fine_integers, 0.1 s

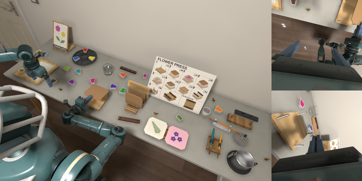R 484 60 137, 97 1 -25, 25 0 97, 3. L 372 284 289, 0 0 -100, 0 -100 0, 110. Base. Camera 9 -457 1046, 57 24 -78, 44 -90 4
48401,6050,13737,13959,13969,10845,276,37194,28401,28946,31415,20,11,11000,0,0,0

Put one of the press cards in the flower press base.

48311,7013,13002,13957,13970,10847,32,37193,28402,28944,31416,19,10,11000,4,0,-1
